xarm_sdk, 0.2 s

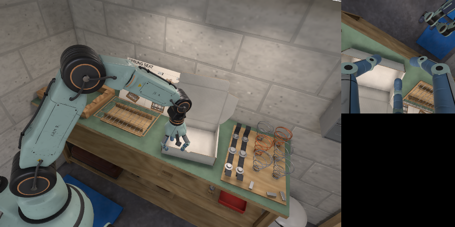R 375 -310 1000, -1 1 -100, -2 100 1, 60, tips 0 -46 147, 30 17 147, -30 17 147. Base. Camera -176 -497 1715, 69 27 -67, 42 -90 7
arm.set_servo_cartesian([375.0, -309.8, 1000.5, 179.6, -0.5, -178.9])
arm.set_gripper_position(360)
arm.move_thumb(0.0, -45.6, 146.8)
arm.move_index(29.8, 17.2, 146.9)
arm.move_middle(-29.8, 17.2, 146.9)
base.move(0.0, 0.0, 0.0)

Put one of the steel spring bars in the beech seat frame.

arm.set_servo_cartesian([372.9, -346.3, 961.5, 180.1, -0.3, -178.9])
arm.set_gripper_position(285)
arm.move_thumb(0.0, -33.6, 146.8)
arm.move_index(24.8, 14.2, 146.9)
arm.move_middle(-24.8, 14.2, 147.0)
